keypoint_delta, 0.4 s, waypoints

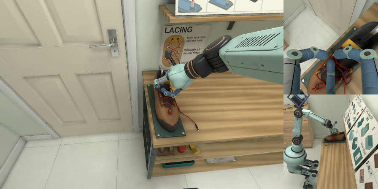R 76 359 393, -56 77 32, 81 43 39, 15, tips 0 -15 133, 14 8 133, -13 7 133. Base. Head -5 46. Camera 1305, 0 72 70, 100 0 0

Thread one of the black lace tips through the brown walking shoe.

R455468515567553454574533472t500500500i500500500m500500500 B500500500 E499500
